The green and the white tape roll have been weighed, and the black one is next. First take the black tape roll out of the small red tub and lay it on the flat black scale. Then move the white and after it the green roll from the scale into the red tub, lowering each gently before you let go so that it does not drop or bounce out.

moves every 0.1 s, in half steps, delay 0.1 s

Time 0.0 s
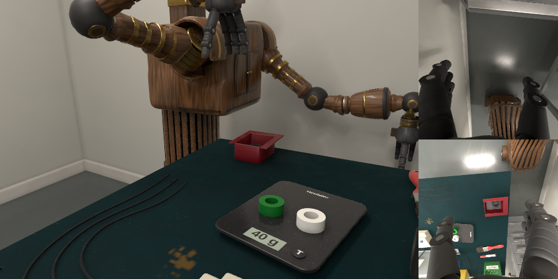C517 R508505451500600500554500584126t500425645i523574647m500574647r477574647e431484451 L681616533500600500446500416126t500576645i523426647m500426647r477426647e609562580

hold
Ri500503499r500503499
Ri500511495r500511495
Ri500517491r500517491
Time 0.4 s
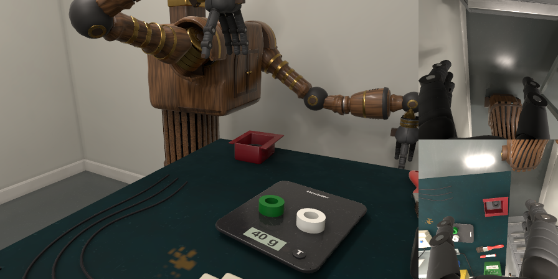C517 R508505451500600500554500584126t500425645i523577646m500574647r477577646e431484451 L681616533500600500446500416126t500576645i523426647m500426647r477426647e609562580

Ri500520489r500520489
hold
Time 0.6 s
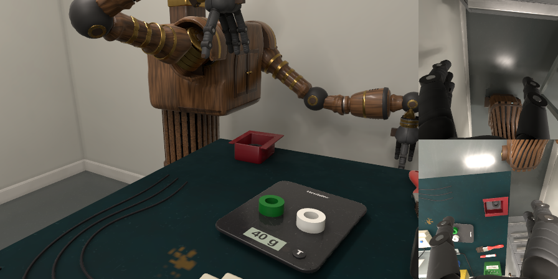C517 R508505451500600500554500584126t500425645i523589640m500574647r477589640e431484451 L681616533500600500446500416126t500576645i523426647m500426647r477426647e609562580

Ri500513491r500513491
Ri500507494r500507494
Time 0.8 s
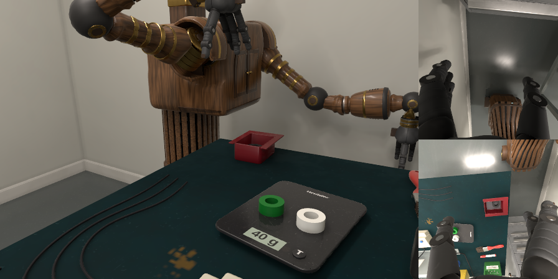C517 R508505451500600500554500584126t500424645i523598633m500574647r477598633e431484451 L681617533500600500446500416126t500576645i523426647m500426647r477426647e609562580

hold
Rt500501500i500504496m500499500r500504496
R505504497500494500500t500509500m500491500
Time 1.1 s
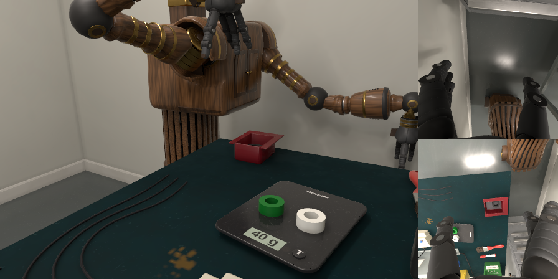C517 R508505451500600500554500584126t500424645i523599632m500573647r477599632e431484451 L681617533500600500446500416126t500576645i523426647m500426647r477426647e609562580

R514510496500484500500t500512500m500488500
R521516494500466500500t500511500m500489500
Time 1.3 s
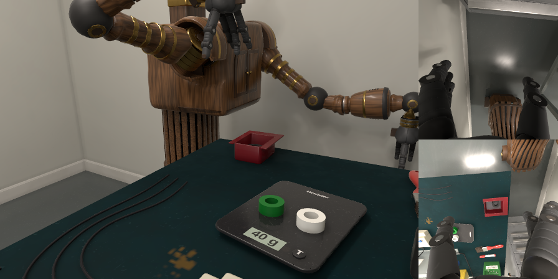C517 R509506451500600500551500586122t500429646i523599633m500569647r477599633e431482452 L681617533500600500446500416126t500576645i523426647m500426647r477426647e609562580

R521518494501448498500t500509499m500490499
R518522495501436496500t500508499m500489499
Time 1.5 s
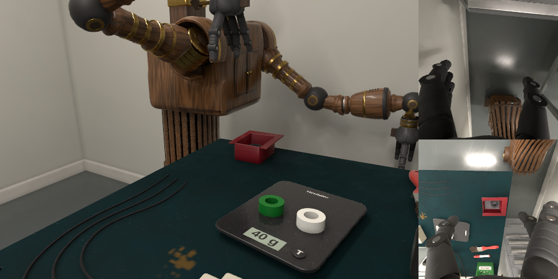C517 R512508450500600500537500593108t500436645i523599633m500561647r477599633e432480453 L681617533500600500446500416126t500576645i523426647m500426647r477426647e609561580

R518524495499426496500t500507500m500489500
R516524495499420497500t500506500m500488500
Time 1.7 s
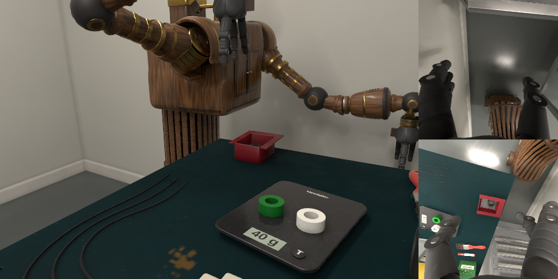C517 R514511450501600501512499599097t500440645i523599633m500555646r477599633e433483450 L681617533500600500446500416126t500576645i523426647m500426647r477426647e609562580

R514524496501420498500t500507500m500487500 L499498502
R513522498501420498500t500508500m500488500
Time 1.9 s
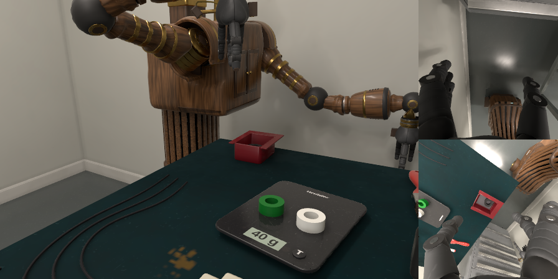C517 R515514449501600501481499598088t500443645i523599633m500548647r477599633e434486448 L681617533500600500446500416126t500576645i523426647m500426647r477426647e609562580

R512524495501418498500t500509500m500488500
R510524495500418500500t500509500m500488500
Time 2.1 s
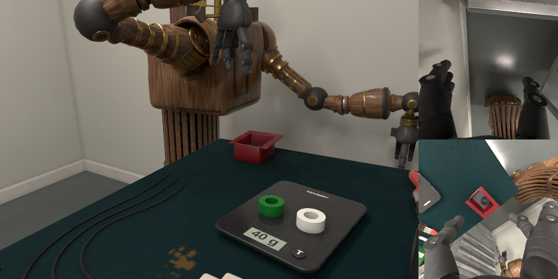C517 R517516449502600502452499588076t500447645i523599633m500541647r477599633e435488447 L681616533500600500446500416126t500576645i523426647m500426647r477426647e609562580

R511524497502420501500t500509500m500488500
R509522499502420501500t500509500m500488500
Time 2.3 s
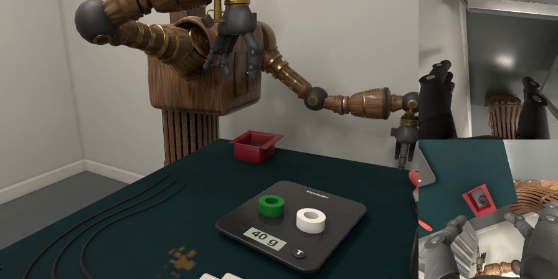C517 R518519448501600503427498568065t500451645i523599633m500534647r477599633e436485447 L681616533500600500446500416126t500576645i523426647m500426647r477426647e609562580

R509522497503418499500t500509500m500488500
R510524495503420499500t500510500m500488500
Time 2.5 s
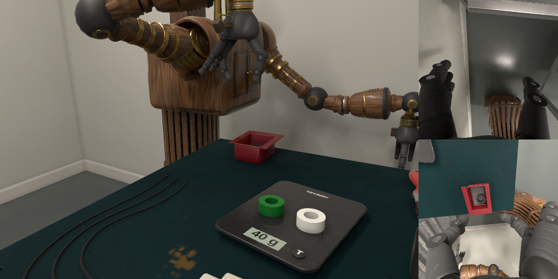C517 R519523448499600505406498535051t500457645i523599633m500526647r477599633e436484447 L681616533500600500446500416126t500576645i523426647m500426647r477426647e609562580

R509524497502420501500t500511500m500490500
R511524499500418500500t500512500m500495500
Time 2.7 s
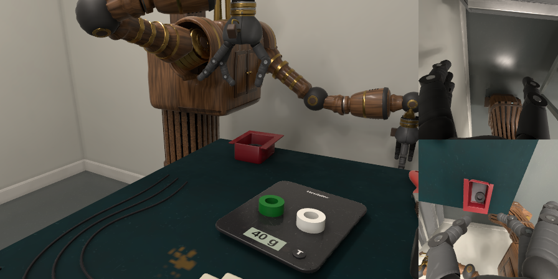C517 R520526447497600505400497505039t500463645i523599633m500519647r477599633e437480448 L681616533500600500446500416126t500576645i523426647m500426647r477426647e609562580

R511524499500420500500t500512500m500496500
R511526497502420501500t500513500
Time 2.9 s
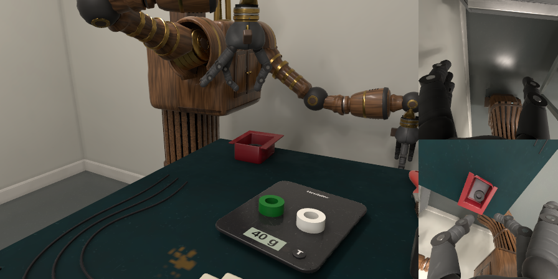C517 R522528447496600504403497474030t500469645i523599633m500517647r477599633e438475449 L681616533500600500446500416126t500576645i523426647m500426647r477426647e609562580

R511528497502420501500t500513500
R511530499502420501500t500504499i500504497m500494498r500504497
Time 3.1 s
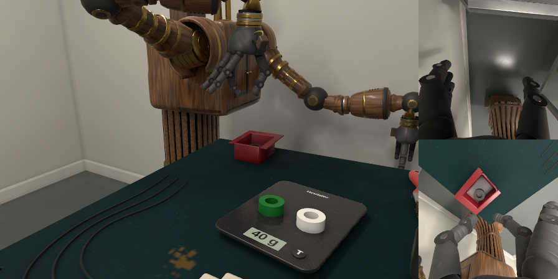C517 R522531447494600504412497453024t500474645i523599633m500516647r477599633e441470450 L681616533500600500446500416126t500576645i523426647m500426647r477426647e609562580

R511530499500420500500t500510496i500501499m500483493r500501499
R511532497500422500500t500504499i500504497m500497499r500503497
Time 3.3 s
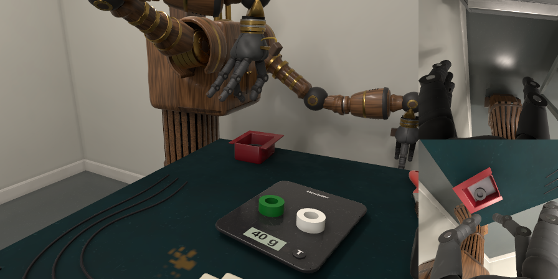C517 R524534447493600503430497428017t500478645i523600632m500513646r477600632e443467451 L681616533500600500446500416126t500576645i523426647m500426647r477426647e609562580

R511536497499422502500t500510497i500500499m500491496r500500499
R511538497499428502500t500501502i500502498m500510504r500503498
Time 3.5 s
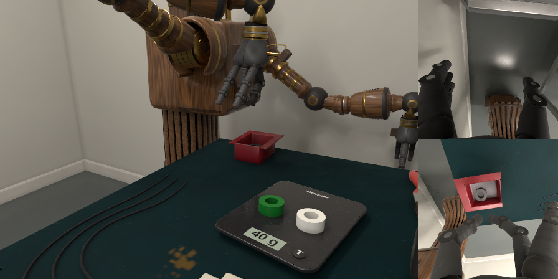C517 R525538446492600500455497411006t500482643i523601630m500506643r477600631e446463451 L681616533500600500446500416126t500576645i523426647m500426647r477426647e609562580

R513538498499438502500i500502498
R512536495500454500500t500498502i500503498
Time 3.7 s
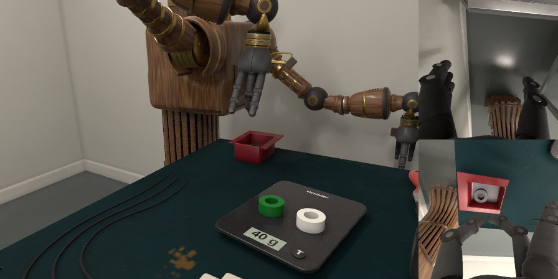C517 R526543446491600498480496402006t500485644i523599632m500508644r477601630e450461451 L681617533500600500446500416126t500576645i523426647m500426647r477426647e609562580

R511532497500474500500
R507522498501488498500i500503497
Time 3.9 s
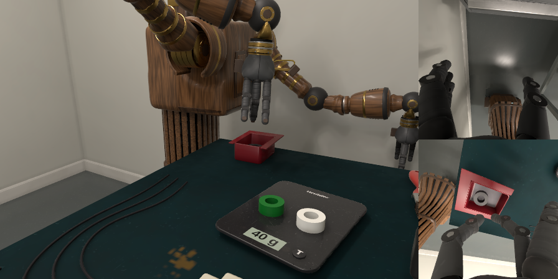C517 R528548445491600496496496400014t500483645i523601631m500515647r477603629e453459450 L681616533500600500446500416126t500576645i523426647m500426647r477426647e609562580

R502508501i500502498
Ri500501499
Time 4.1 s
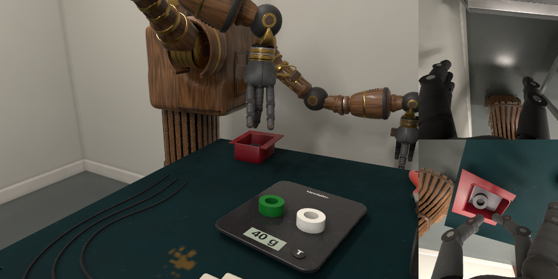C517 R528549445491600497498496400014t500483645i523602630m500515647r477603629e453461450 L681617533500600500446500416126t500576645i523426647m500426647r477426647e609562580

R500500500
hold
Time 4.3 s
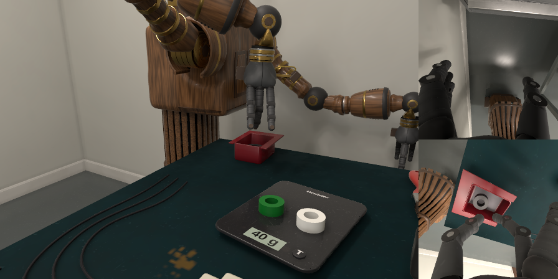C517 R528549445492600497498496400014t500483645i523603629m500515647r477603629e453461450 L681616533500600500446500416126t500576645i523426647m500426647r477426647e609562580

hold
R500508500
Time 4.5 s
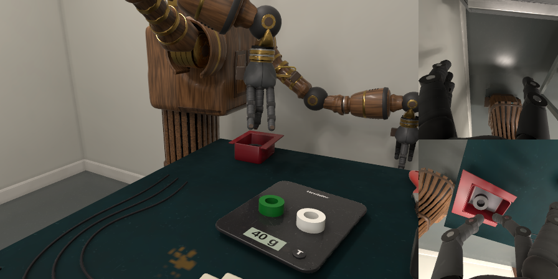C517 R528549445492600496498496400014t500483645i523603629m500515647r477603629e453460450 L681617533500600500446500416126t500576645i523426647m500426647r477426647e609562580

R503524499500498500500
R504540499
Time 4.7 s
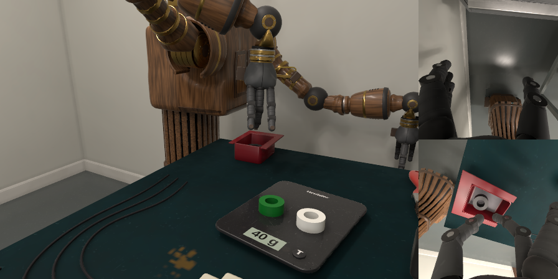C517 R528552445492600496499496400014t500483645i523603629m500515647r477603629e454461449 L681616533500600500446500416126t500576645i523426647m500426647r477426647e609562580

R503550499
R500550500
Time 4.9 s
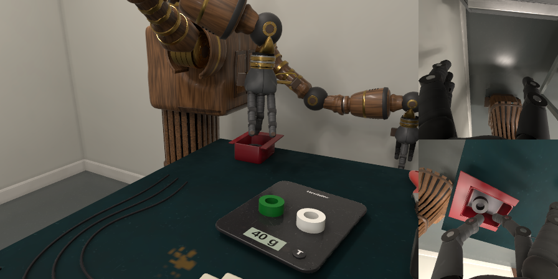C517 R529557445492600497499496400014t500483645i523603629m500515647r477603629e456463447 L681617533500600500446500416126t500576645i523426647m500426647r477426647e609562580

R498542499
R498532499
